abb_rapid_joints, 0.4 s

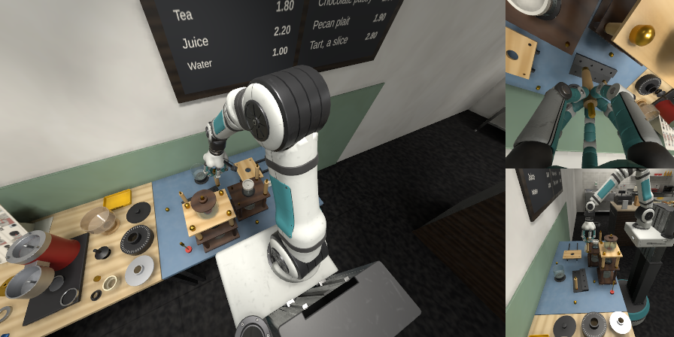R joints -8 15 120 16 40 -70, 521 115 327, 8 19 -98, 38 90 21, 16, tips 0 -16 146, 15 -5 146, 9 13 146, -10 13 146, -15 -5 146. Torso joints 852. Base. Head -25 52. Camera 11 156 972, 56 -26 -79, -42 -91 0
MoveAbsJ [-8.4,15.1,119.6,16.1,40.3,-70.5], vmax, fine, tool0;
g_MoveTo 16.1;
Set_thumb [0.0,-15.7,146.1];
Set_index [14.8,-4.8,145.9];
Set_middle [9.4,13.2,145.7];
Set_ring [-9.5,13.2,146.1];
Set_little [-15.3,-4.5,145.7];
Set_torso [852.4];
Set_base [0.0,0.0,0.0];
Set_head [-25.0,52.0];

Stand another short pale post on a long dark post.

MoveAbsJ [-1.7,4.3,129.5,17.1,45.7,-91.2], vmax, fine, tool0;
g_MoveTo 1.1;
Set_thumb [0.0,3.6,134.4];
Set_index [-10.9,3.0,128.1];
Set_middle [-6.1,-7.3,128.4];
Set_ring [7.0,-9.2,127.5];
Set_little [8.3,3.0,129.2];
Set_base [0.0,0.2,0.0];
